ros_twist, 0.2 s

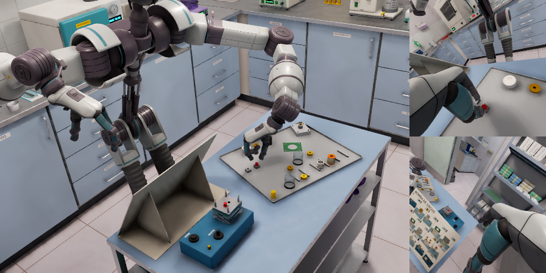R 446 -498 465, 0 1 -100, 94 35 0, 119, tips 21 -14 152, 30 130 154, 6 130 155. L 517 153 63, 0 0 -100, 70 71 0, 8, tips 21 -38 153, 23 -79 155, 9 -54 93. Base. Camera 1390 -997 1075, -60 60 -53, 74 67 -8

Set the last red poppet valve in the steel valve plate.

right_twist: {linear: {x: 0.000, y: 0.000, z: 0.000}, angular: {x: 0.00, y: 0.00, z: 0.00}}
right_gripper: {position: 0.119}
right_thumb: {thumb_x: 0.000, thumb_y: 0.000, thumb_z: 0.000}
right_index: {index_x: 0.000, index_y: 0.000, index_z: 0.000}
right_middle: {middle_x: 0.000, middle_y: 0.000, middle_z: 0.000}
left_twist: {linear: {x: -0.006, y: 0.003, z: -0.007}, angular: {x: 0.00, y: -0.04, z: -0.01}}
left_gripper: {position: 0.009}
left_thumb: {thumb_x: 0.000, thumb_y: 0.000, thumb_z: 0.000}
left_index: {index_x: 0.000, index_y: 0.000, index_z: 0.000}
left_middle: {middle_x: 0.000, middle_y: 0.000, middle_z: 0.000}
cmd_vel: {linear: {x: 0.000, y: 0.000}, angular: {z: 0.00}}
